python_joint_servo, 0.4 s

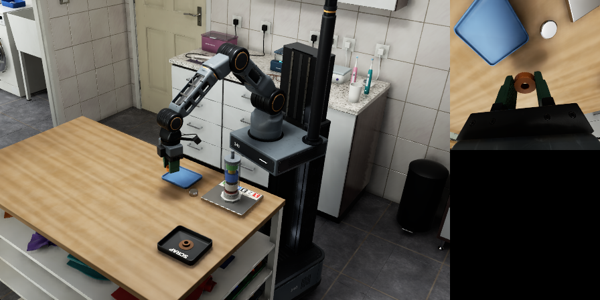R joints -5 38 87 0 55 12, 576 47 109, 0 0 -100, 11 99 0, 34. Torso joints 551. Base. Camera 1338 1299 1001, -55 -68 -49, -79 62 3
arm.servo_j([-0.092, 0.664, 1.515, 0.000, 0.962, 0.205])
arm.gripper.move(0.034)
torso.move(0.551)
base.move(0.000, 0.000, 0.000)

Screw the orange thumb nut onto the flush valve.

arm.servo_j([-0.245, 0.477, 1.640, 0.000, 1.037, 0.448])
arm.gripper.move(0.000)
